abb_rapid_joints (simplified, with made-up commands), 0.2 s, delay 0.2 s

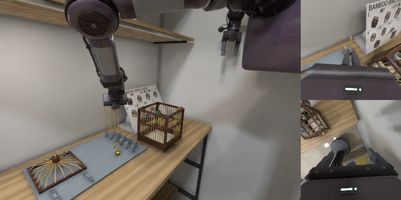R joints -17 139 23 111 -68 41 138, 440 -312 528, 0 0 -100, 0 -100 0, 110. L joints 69 61 -106 85 -5 -13 92, 639 318 226, 74 -17 -66, -22 -98 1, 7. Torso joints 945. Base. Camera -111 544 487, 83 -50 -27, -51 -86 4
T_ROB_R: MoveAbsJ [-17.0,138.7,23.3,111.3,-67.9,41.4,137.6], v10, fine, tool0;
T_ROB_R: g_MoveTo 110.0;
T_ROB_L: MoveAbsJ [68.6,60.8,-106.2,85.4,-4.5,-13.0,92.0], v10, fine, tool0;
T_ROB_L: g_MoveTo 7.3;
Set_torso [945.2];
Set_base [0.0,0.0,0.0];

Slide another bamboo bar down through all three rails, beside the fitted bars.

T_ROB_L: MoveAbsJ [74.1,69.2,-102.8,100.2,-13.3,-14.6,89.8], v300, fine, tool0;
T_ROB_L: g_MoveTo 6.7;
Set_base [0.0,0.1,0.0];
